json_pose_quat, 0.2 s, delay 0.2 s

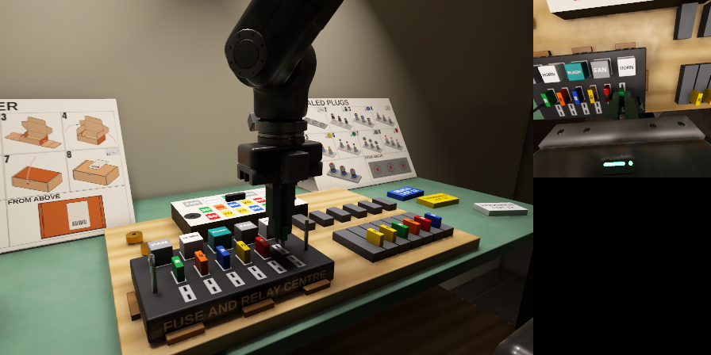R 428 181 89, 0 0 -100, -3 -100 0, 8. Camera 71 415 270, 83 -50 -25, -51 -86 0
{"arm": {"position": [0.428, 0.181, 0.089], "rotation": [0.001, 1.000, -0.014, 0.000], "gripper": 0.008}}

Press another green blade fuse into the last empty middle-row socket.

{"arm": {"position": [0.427, 0.179, 0.085], "gripper": 0.000}}
